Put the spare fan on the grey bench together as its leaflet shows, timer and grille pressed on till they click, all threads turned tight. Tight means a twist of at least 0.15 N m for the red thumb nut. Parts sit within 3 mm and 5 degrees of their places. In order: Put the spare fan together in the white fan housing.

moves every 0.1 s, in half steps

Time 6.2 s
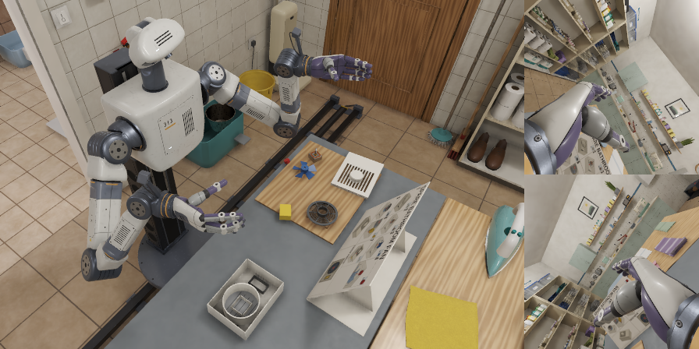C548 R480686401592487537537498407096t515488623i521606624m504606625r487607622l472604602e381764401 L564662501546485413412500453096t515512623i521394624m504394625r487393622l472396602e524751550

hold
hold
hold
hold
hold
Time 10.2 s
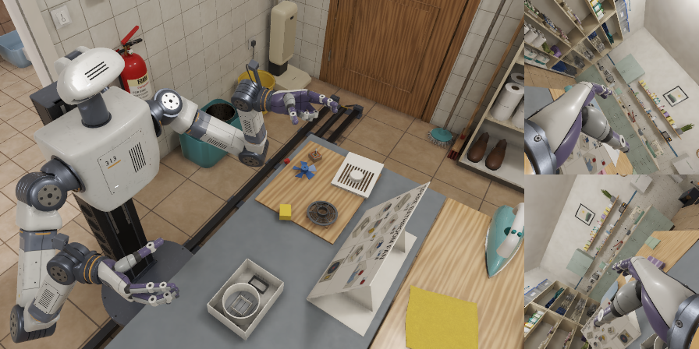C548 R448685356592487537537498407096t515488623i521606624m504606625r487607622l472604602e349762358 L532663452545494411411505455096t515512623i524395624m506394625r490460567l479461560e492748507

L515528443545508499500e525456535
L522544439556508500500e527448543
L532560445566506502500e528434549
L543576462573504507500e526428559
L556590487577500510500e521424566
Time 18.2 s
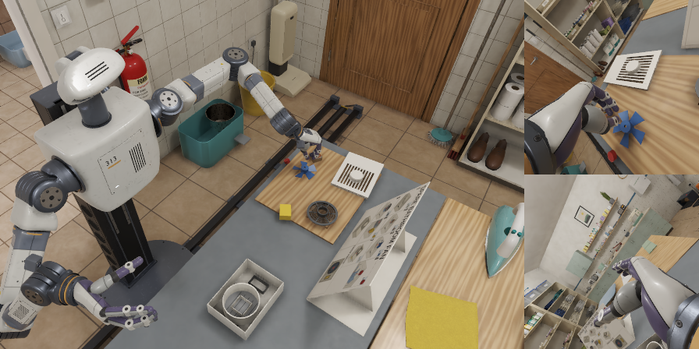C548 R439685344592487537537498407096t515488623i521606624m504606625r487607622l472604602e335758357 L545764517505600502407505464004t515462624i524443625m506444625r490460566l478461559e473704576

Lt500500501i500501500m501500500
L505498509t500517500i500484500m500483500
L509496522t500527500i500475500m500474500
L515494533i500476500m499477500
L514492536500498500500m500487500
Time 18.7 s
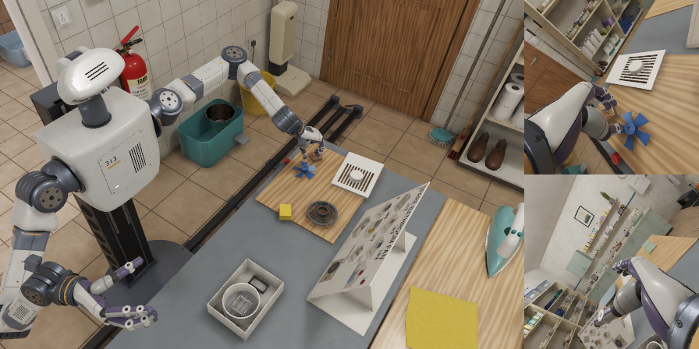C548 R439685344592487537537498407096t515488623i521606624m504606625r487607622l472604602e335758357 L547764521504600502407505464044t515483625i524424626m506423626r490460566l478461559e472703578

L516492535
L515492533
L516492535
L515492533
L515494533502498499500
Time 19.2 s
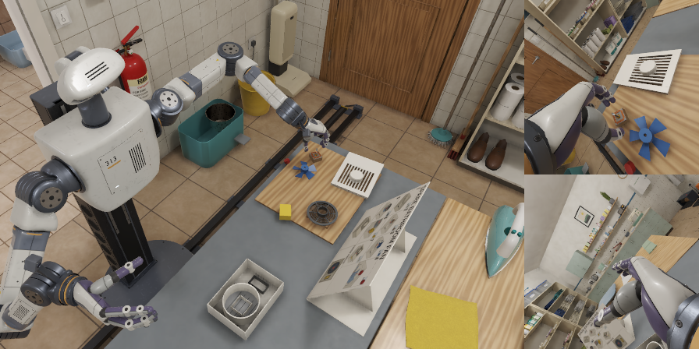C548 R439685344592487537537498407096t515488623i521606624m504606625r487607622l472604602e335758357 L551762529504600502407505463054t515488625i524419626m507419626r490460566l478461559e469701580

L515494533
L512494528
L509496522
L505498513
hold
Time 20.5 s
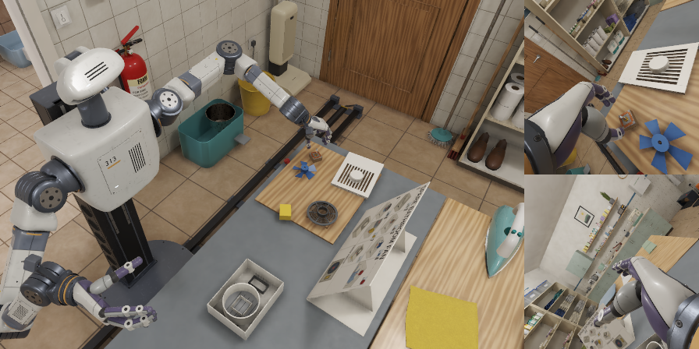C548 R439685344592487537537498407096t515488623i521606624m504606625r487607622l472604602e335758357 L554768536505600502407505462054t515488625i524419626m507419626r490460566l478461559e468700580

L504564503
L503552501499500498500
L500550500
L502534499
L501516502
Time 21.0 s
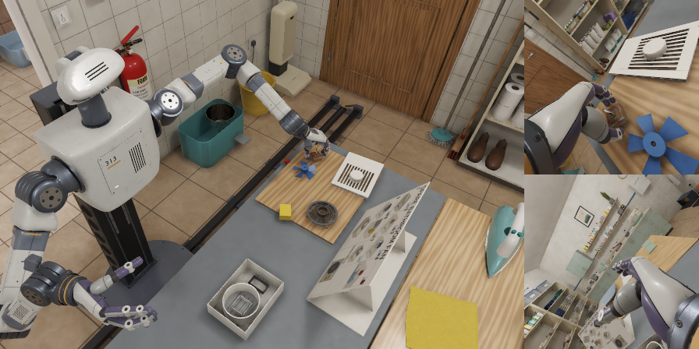C548 R439685344592487537537498407096t515488623i521606624m504606625r487607622l472604602e335758357 L554781537505600502407505463054t515488625i524419626m507419626r490460566l478461559e471703578

L502504499
L500500500
hold
hold
hold
Lt500493500i500505500m500505500
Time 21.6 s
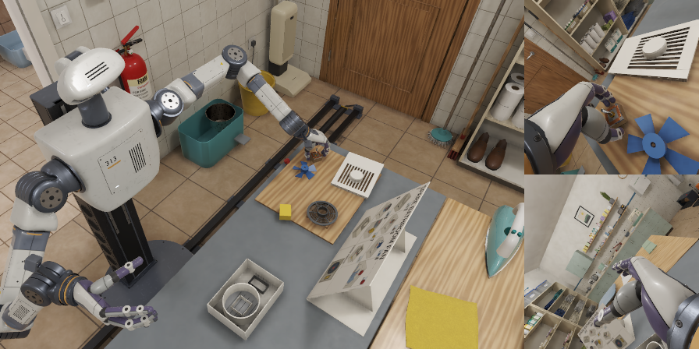C548 R439685344592487537537498407096t515488623i521606624m504606625r487607622l472604602e335758357 L555782537505600502407505463054t515487625i524419626m507419626r490460566l478461559e471703578

L500500500
Li500505500m500505500
Lt500496500i500505500m500505500
Lt500496500i500506500m500505500
Lt500496500i500506500m500505500
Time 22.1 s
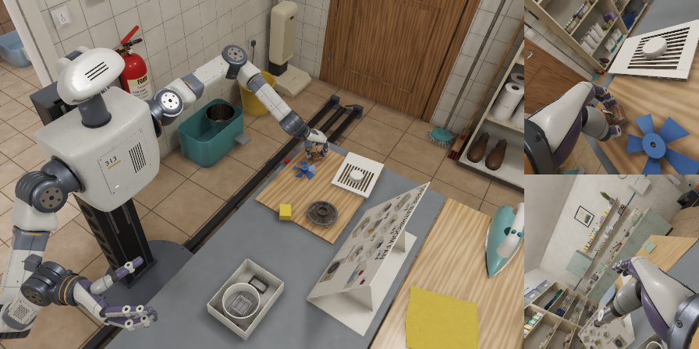C548 R439685344592487537537498407096t515488623i521606624m504606625r487607622l472604602e335758357 L555782537505600502407505463039t515480625i524427626m506426626r490460566l478461559e471703578

Lt500501500i500506500m500506500
Lt500496499i500503499m500502499
Lt501487497i499505498m500505498r500499498l501499498
Lt502478495i499507498m499507497r500500497
Lt502478495i499509498m499508497l501499497
L500500500i499510498m499509497r500500497
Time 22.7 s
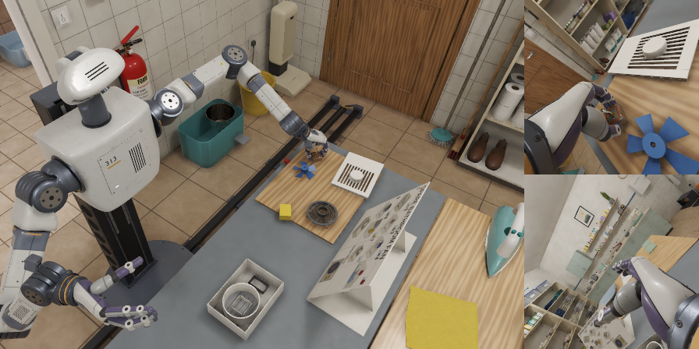C548 R439685344592487537537498407096t515488623i521606624m504606625r487607622l472604602e335758357 L555782537505600502407505463035t515479624i524429625m506429625r490460563l479460557e471703578

Lr500500497l500500498
Ll500500498
Lr500500497l500500498
L500492500
L499456498500504500500m500509497r500499497l500499498
L497418495500508500500
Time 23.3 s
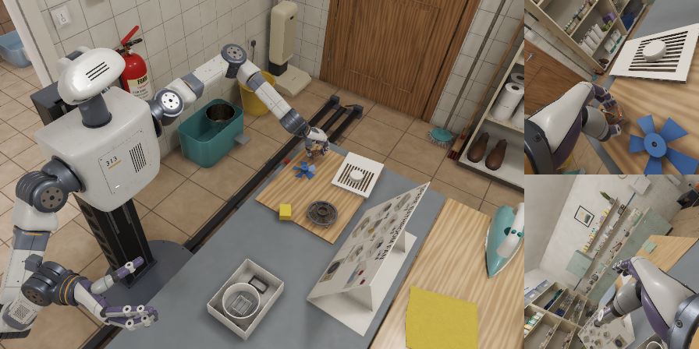C548 R439685344592487537537498407096t515488623i521606624m504606625r487607622l472604602e335758357 L555777536505600501407505465035t515479624i524429625m506429625r490459559l478459553e470702579

L488410477500510500500
L477432451500512500500r500499498l500499498
L468464424500514500500
L461486408500516500500
L455496397500518500500t501479495r500499499
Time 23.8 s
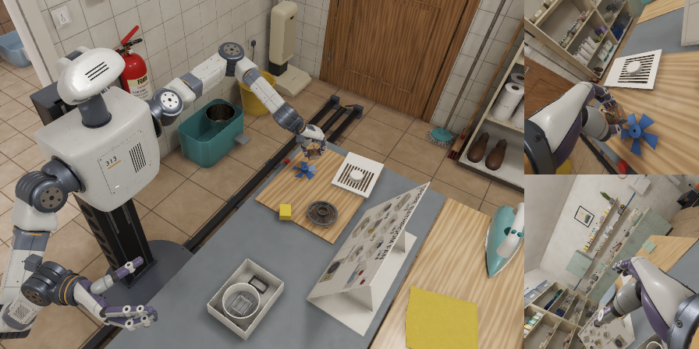C548 R439685344592487537537498407096t515488623i521606624m504606625r487607622l472604602e335758357 L547765520505600501403506476035t515479624i524429625m506429625r490458556l478458551e469701579

L452496394500518500500
L453496396500518500500
L453496396500518500500
L455496397500518500500
L455496395500518500500e548530450
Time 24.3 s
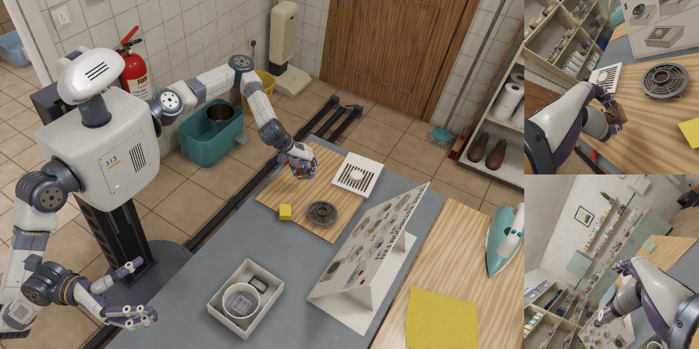C548 R439685344592487537537498407096t515488623i521606624m504606625r487607622l472604602e335758357 L535764494506600500401506491035t515478624i524429625m506429625r490458556l478458551e479709572

L453498396500518500500e548530446
L453496396500518500500
L453500396500518500500
L455498397500518500500
L453500396500518500500
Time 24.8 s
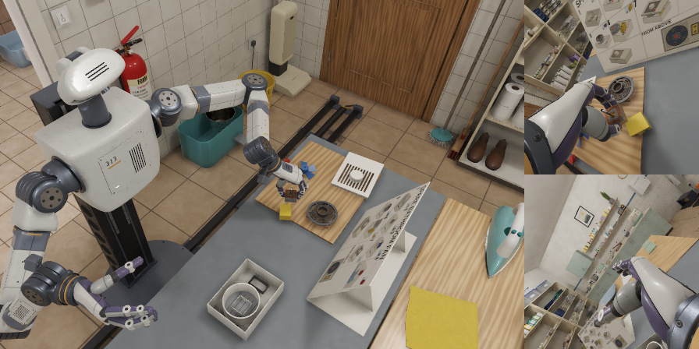C548 R439685344592487537537498407096t515488623i521606624m504606625r487607622l472604602e335758356 L524764468506600500400506507035t515478624i524429625m506429625r490458556l478458551e491718555

L454498398500518500500
L453500396500520500500
L454500398500520500500e530524406
L453502396500518500500e527520405
L454500398500518500500e521520406
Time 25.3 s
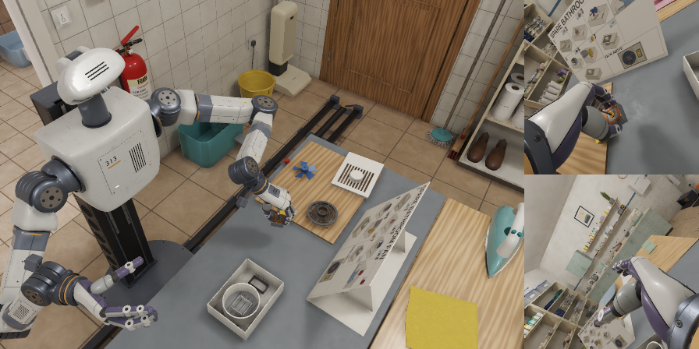C548 R439685344592487537537498407096t515488623i521606624m504606625r487607622l472604602e335758357 L512765441506600499403506523035t515478624i524429625m506429625r490458556l478458551e499725532

L453502396500520500500e515520402
L454502398499518498500e508516403
L453502396497518499500e503514402
L453504396498520501500e498512404
L453504396500520500500e493510404
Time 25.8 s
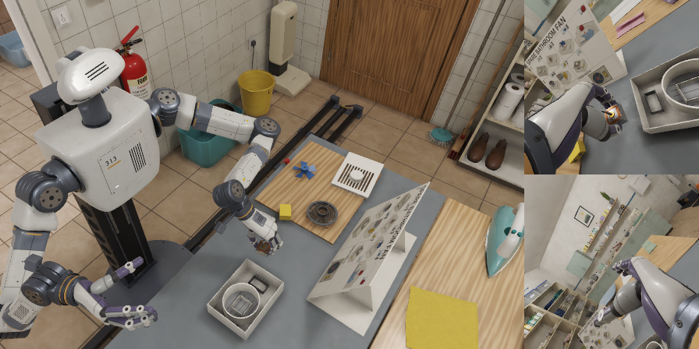C548 R439685344592487537537498407096t515488623i521606624m504606625r487607622l472604602e335758357 L500766415506600498408506539035t515478624i524429625m506429625r490458556l478458551e501729507

L454504398500520500500e489504404
L453502396499520498500e483504407
L454502398499520498500e479498407
L452504399499518498500e474498412
L455504400498518501500e471496414
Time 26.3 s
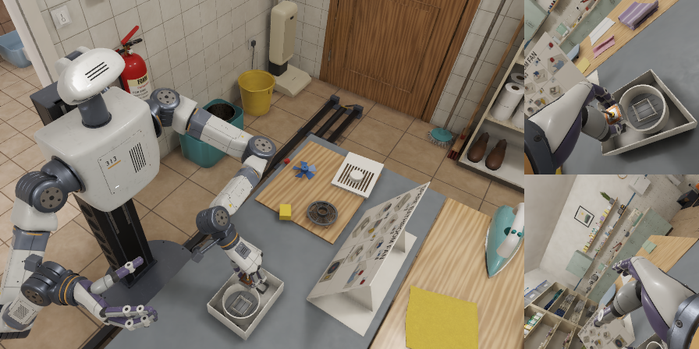C548 R439685344592487537537498407096t515488623i521606624m504606625r487607622l472604602e335758357 L488767389506600497416507554035t515478624i524429625m506429625r490458556l478458551e496730483

L463502420498514501500
L475500443497512499500
L488500472
L495498491
L500498500500500500500
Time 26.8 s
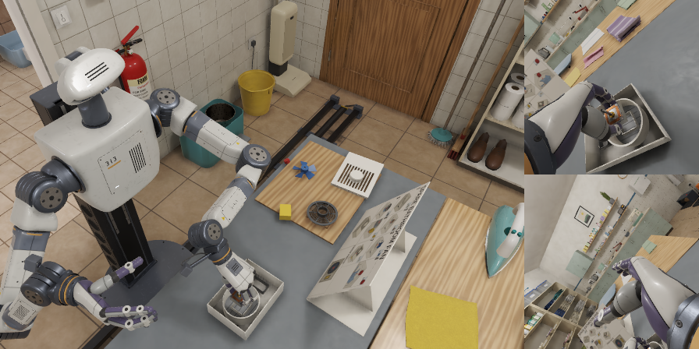C548 R439685344592487537537498407096t515488623i521606624m504606625r487607622l472604602e335758357 L484767379506600496420508560035t515478624i524429625m506429625r490458556l478458551e492730473

hold
hold
hold
hold
L505528504501498502500
L505556506500498504500
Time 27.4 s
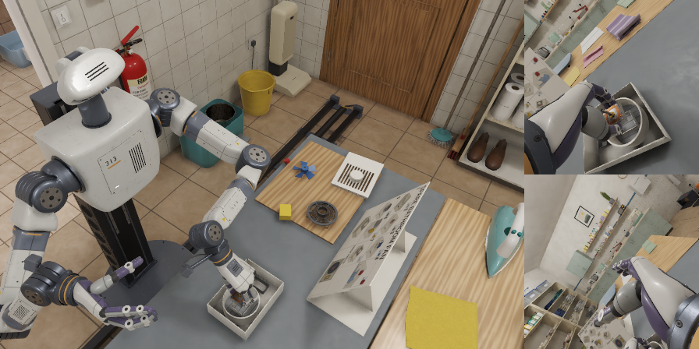C548 R439685344592487537537498407096t515488623i521606624m504606625r487607622l472604602e335758357 L484771379506600497420507559035t515478624i524429625m506429625r490458556l478458551e492730473

L505562506
L504542503
L500518500
L498506501
hold
hold
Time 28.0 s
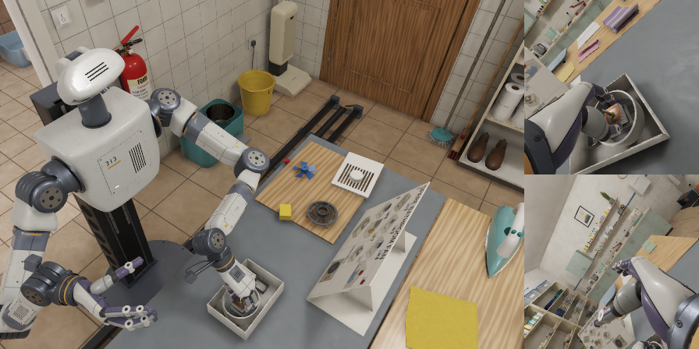C548 R439685344592487537537498407096t515488623i521606624m504606625r487607622l472604602e335758357 L485778380504600496419506559035t515478624i524429625m506429625r490458556l478458551e491735475

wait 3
L500500500
L499506498501502497500
L501510497503502496500
L500510500
L500508500
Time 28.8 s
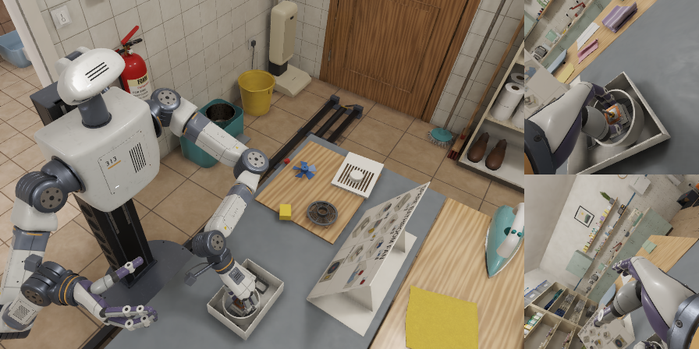C548 R439685344592487537537498407096t515488623i521606624m504606625r487607622l472604602e335758357 L485780379506600497420506560035t515478624i524429625m506429625r490458556l478458551e490736475

L500508500
L500508500
L500508500e500498500
L500508500e500498500
L500510500
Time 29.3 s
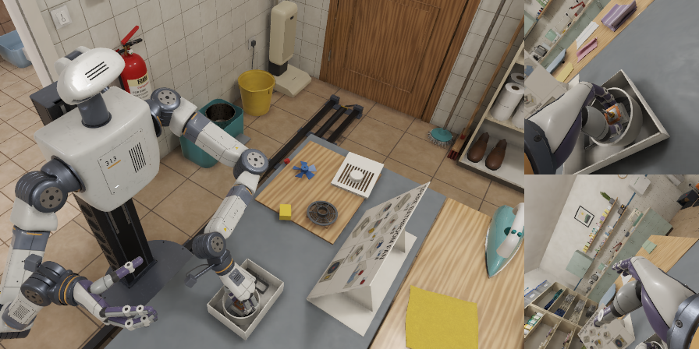C548 R439685344592487537537498407096t515488623i521606624m504606625r487607622l472604602e335758357 L485782379506600497420506560035t514479624i524429625m506429625r490458556l478458551e490736475

L500512500
L500500500
hold
L502500499
hold
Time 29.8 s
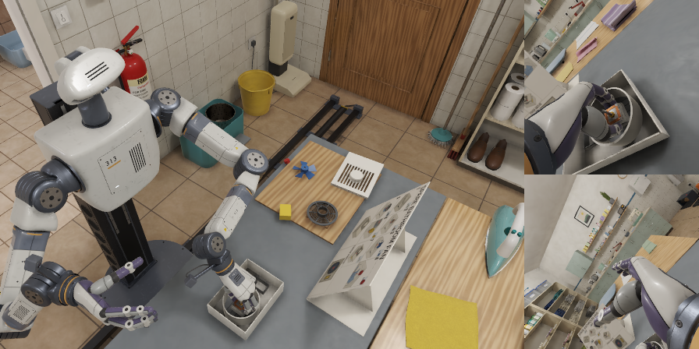C548 R439685344592487537537498407096t515488623i521606624m504606625r487607622l472604602e335758357 L485782379506600497420506560035t514478624i524429625m506428625r490458556l478458551e490736475

hold
hold
Lt502487497i499507498m500506498
Lt500497500i500502500m500502500
Lt500501500i500498500m500498500
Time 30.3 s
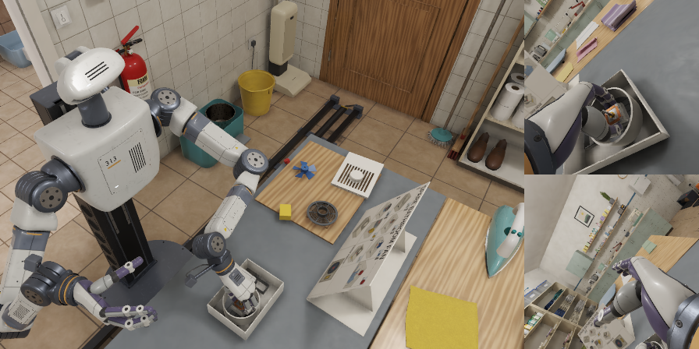C548 R439685344592487537537498407096t515488623i521606624m504606625r487607622l472604602e335758357 L485782379506600497420506560036t514480624i524428625m506428625r490458556l478458551e490736475

L500500500t500503500i500496500m500496500
Lt500504500i500495500m500495500
Lt500503500i500497500
hold
hold
L501454502495498503500m500498500
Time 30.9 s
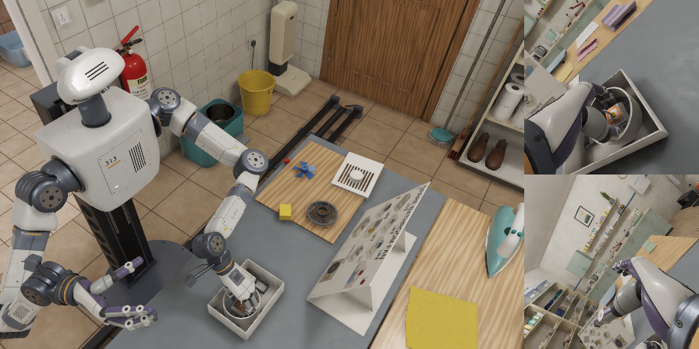C548 R439685344592487537537498407096t515488623i521606624m504606625r487607622l472604602e335758357 L485782379506600497420506560044t514483624i524424625m506424625r490458556l478458551e490736475

L503412505491494505500
L512400523484492508500m500499500r500501502l500501502e527468531
L518426547480490510500t500499500m500501500r500501503l501502503
L533458577475488513500r500502507l501502506
L541484600472486515500t501499500l500501503
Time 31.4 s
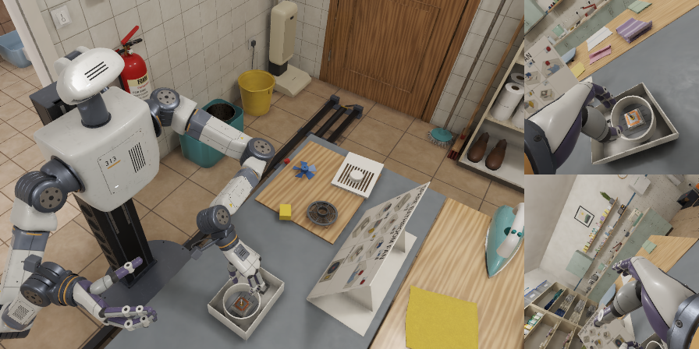C548 R439685344592487537537498407096t515488623i521606624m504606625r487607622l472604602e335758357 L488764387500599483415509553044t514483624i524424625m506423625r490459559l479460554e496732486

L547496613470484516500e519522654
L546498614470484516500r500500502l500500502e508512658
L547498613471484517500r500500502
L545500612471486517500r500500502
L547498613472486515500r500500502l500500502
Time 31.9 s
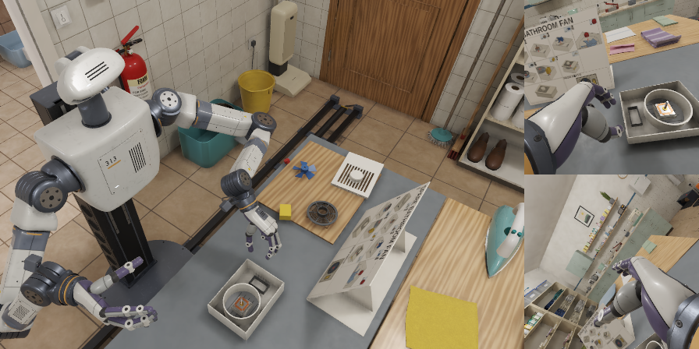C548 R439685344592487537537498407096t515488623i521606624m504606625r487607622l472604602e335758357 L500762415491590457408508538044t515483624i524424625m506424625r490460565l478460558e497736526

L546498614473486514500e460464654
L545498608480488513500
L545500608483488511500
L544500606488490508500
L545500608495492507500
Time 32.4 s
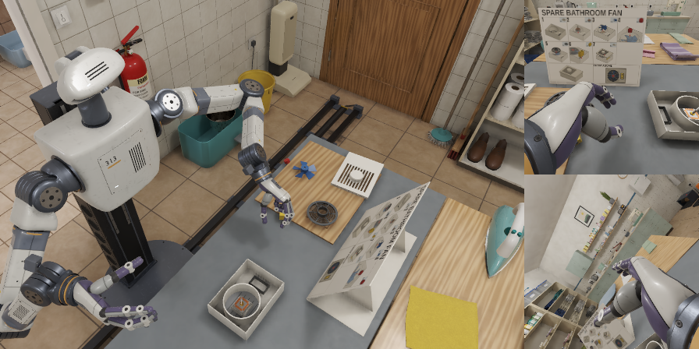C548 R439685344592487537537498407096t515488623i521606624m504606625r487607622l472604602e335758357 L511762442488580441404505526044t515483624i524424625m506424625r490460566l478461559e486724560

L545498608500494504500
L546500609504494503500
L544500606509496500500
L545502605515498499500
L545502603521500498500
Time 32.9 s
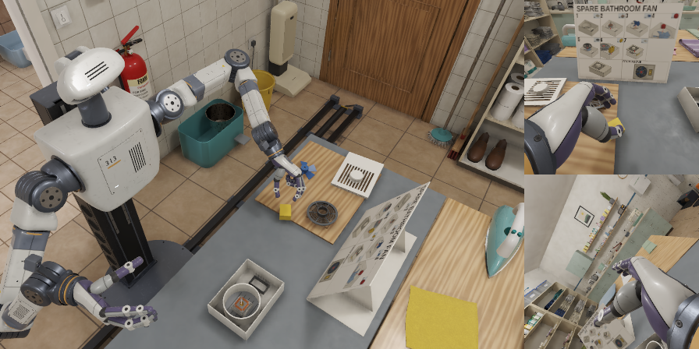C548 R439685344592487537537498407096t515488623i521606624m504606625r487607622l472604602e335758357 L522762469489582444403502523044t515483624i524424625m506424625r490460566l478461559e473704577

L545502605527502495500
L545500603532504492500
L543502600537504490500
L542502598540506490500e480478510
L543504600540506490500
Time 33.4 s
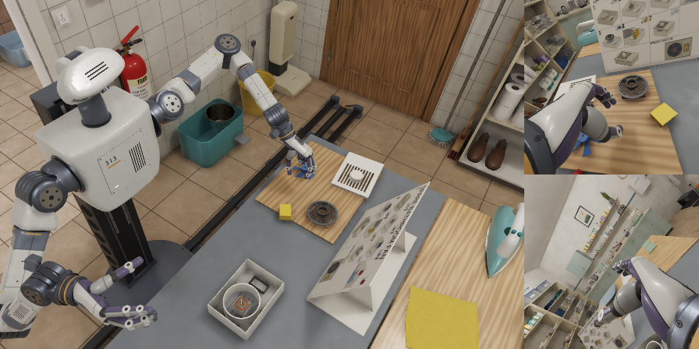C548 R439685344592487537537498407096t515488623i521606624m504606625r487607622l472604602e335758357 L533763496494595470403502526044t515483624i524424625m506424625r490460566l478461559e466693581

L543502600538506491500
L541504596538506491500
L532504576532504492500
L523502553521502493500
L513500529512502496500
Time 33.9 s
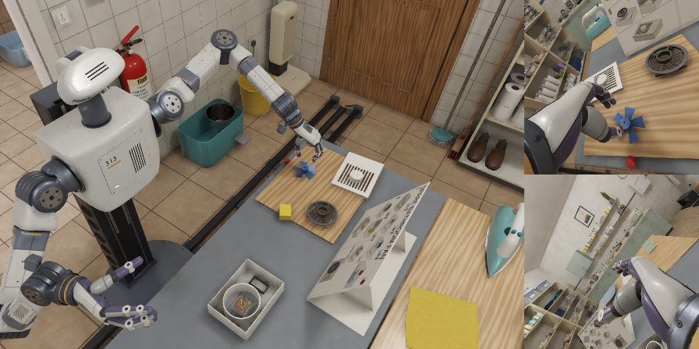C548 R439685344592487537537498407096t515488623i521606624m504606625r487607622l472604602e335758357 L543763518500600498405500530044t515483624i524424625m506424625r490460566l478461559e463690582

hold
hold
hold
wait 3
L496540497
L493578495
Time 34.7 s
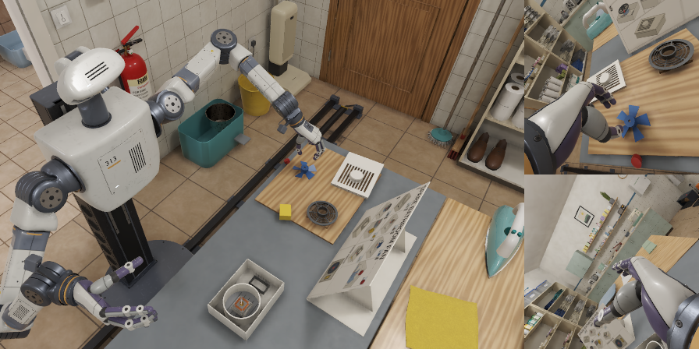C548 R439685344592487537537498407096t515488623i521606624m504606625r487607622l472604602e335758357 L543765519500600500405500531044t515483624i524424625m506424625r490460566l478461559e464690582

L493592495
L496572497
L497542499
L497518499
hold
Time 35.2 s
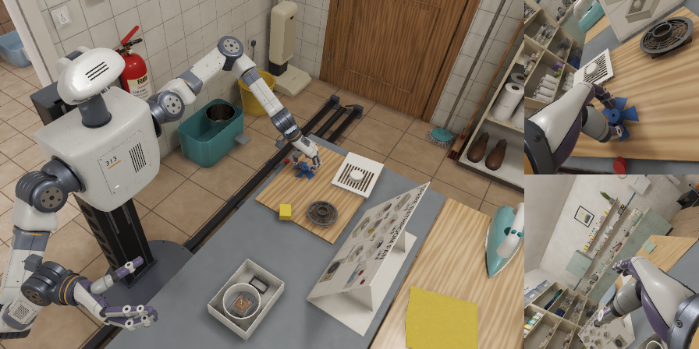C548 R439685344592487537537498407096t515488623i521606624m504606625r487607622l472604602e335758357 L542781519500600500405500531044t515483624i524424625m506424625r490460566l478461559e468695580

hold
hold
Lt500495500i500505500m500505500
L501502502
Lt500495500m500505500
L500502500t500496500i500505500m500505500
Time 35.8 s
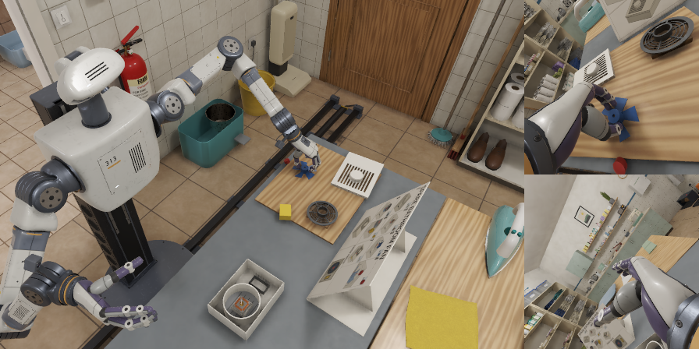C548 R439685344592487537537498407096t515488623i521606624m504606625r487607622l472604602e335758357 L542781519500600500405500531034t515478624i524428625m506429625r490460566l478461559e468696580

Lt500496500i500505500m500505500
Lt500496500m500505500
Lt500495500i500505500m500505500
Lt500495500i500505500m500505500
Lt500500499i500505500m500501500
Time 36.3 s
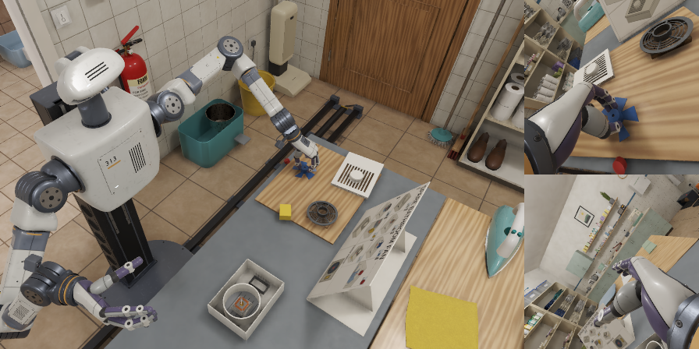C548 R439685344592487537537498407096t515488623i521606624m504606625r487607622l472604602e335758357 L542781519500600500405500531024t515474625i524436625m506435626r490460566l478461559e468696580

Li500505500m500500499
Li500505500
Lt500494499i500501499m500504499
Lt501486497i499503498m500507498r500499498l501500498
Lt501485497i499504498r500500497
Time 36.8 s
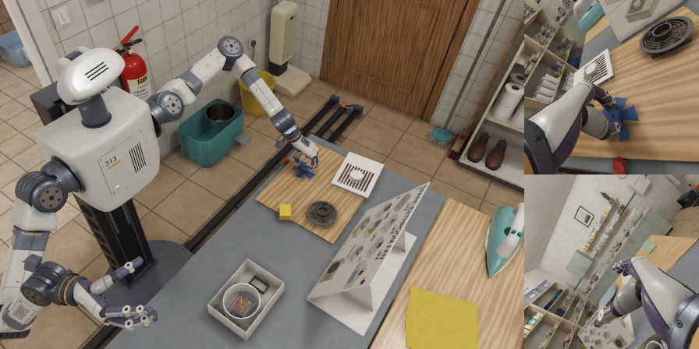C548 R439685344592487537537498407096t515488623i521606624m504606625r487607622l472604602e335758357 L542781519500600500405500531021t515473624i524438625m506435625r490459565l479460558e468696580

Ll501499497
Lt501488498i499505499m499507498r500500497
Lr500500497l500500498
Lt500488497l500500498
Lt500487497i499506498m500508497r500500497l500500498
Ll500499498
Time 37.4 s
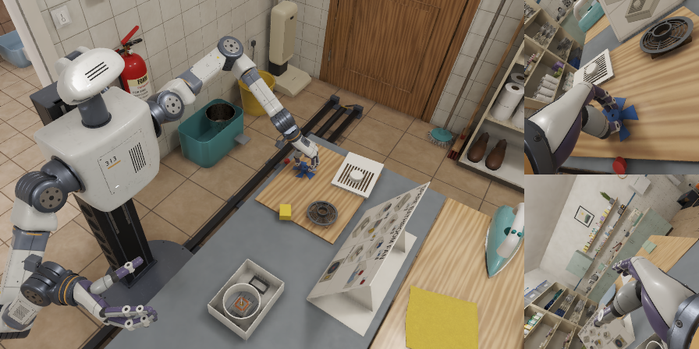C548 R439685344592487537537498407096t515488623i521606624m504606625r487607622l472604602e335758357 L542781519500600500405500531021t515472624i524438625m506435626r491460560l479460555e468696580

L500478500r499500497l500499498
L499436498500504500500t500486496r499499498l500499498
L494412485500508500500m500509497r500499498l500499498
L483422464500510500500t501485495i499506498
L473452435500512500500m500509496r500499499
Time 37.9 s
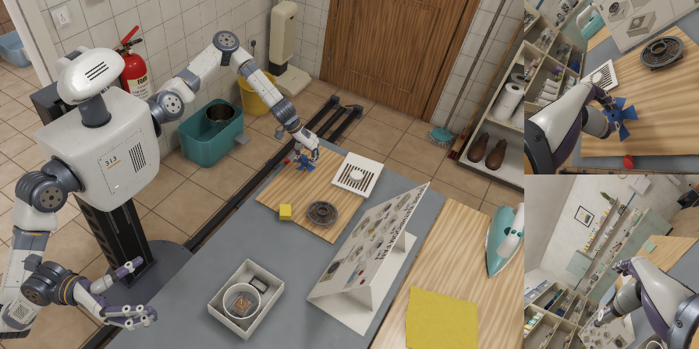C548 R439685344592487537537498407096t515488623i521606624m504606625r487607622l472604602e335758357 L540767515500600500406500535020t515472624i524438625m506435626r490459557l478458552e465691582

L466478414500516500500t501484496i499507498l500500499
L461494399501518502500m500510496r499499499
L458498393500518500500t501484496r500499499
L456496394500516500500
L456496394500516500500
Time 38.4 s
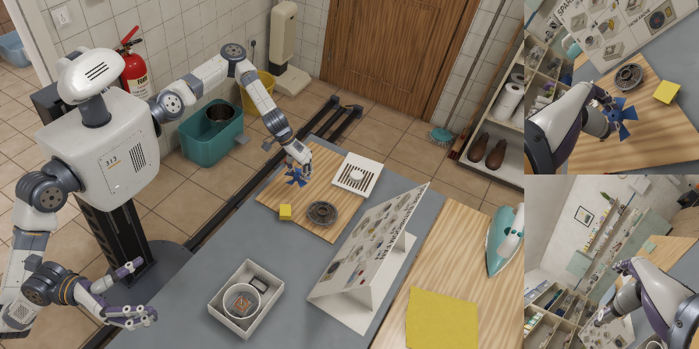C548 R439685344592487537537498407096t515488623i521606624m504606625r487607622l472604602e335758357 L531764491500600500412500548020t515472624i524438625m507436625r490458556l478458551e473703577

L457496396500516500500e551570451
L456498394500518500500
L457498392500518500500
L456500394498518501500
L456498394500518500500
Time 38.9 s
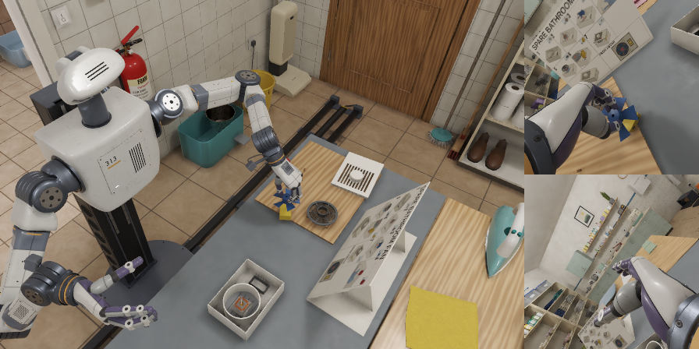C548 R439685344592487537537498407096t515488623i521606624m504606625r487607622l472604602e335758357 L520763464500600500420500560020t515472624i524438625m507436625r490458556l478458551e486721561

L457498396500518500500
L456500394500518500500
L457502396500516500500
L456502394500518500500
L457502396500518500500
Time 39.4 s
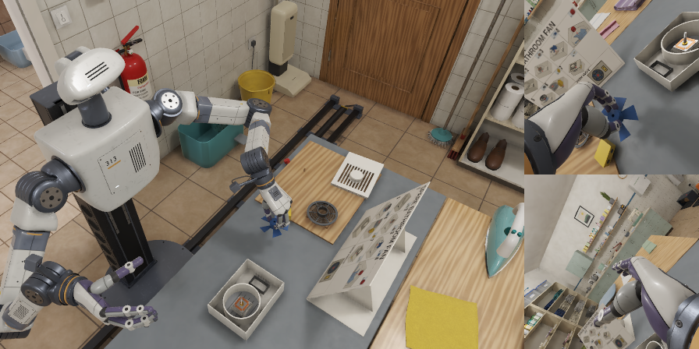C548 R439685344592487537537498407096t515488623i521606624m504606625r487607622l472604602e335758357 L509763438500600500431500572020t515472624i524438625m507436625r490458556l478458551e495734537

L457502396500518500500e518522396
L457504396500518500500e513516399
L456506394500518500500e506514398
L457506396498518501500e499512399
L456504394497518499500
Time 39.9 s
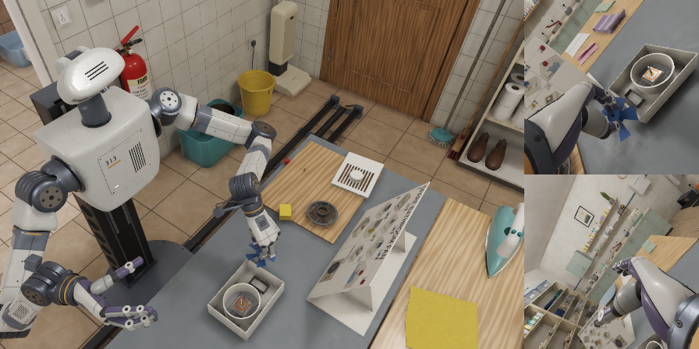C548 R439685344592487537537498407096t515488623i521606624m504606625r487607622l472604602e335758357 L498764411500600501443499582020t515472624i524438625m507436625r490458556l478458551e497739510

L456504394499518498500
L456504394499518498500
L457504396498518501500
L462504409498516501500
L471504432500512500500
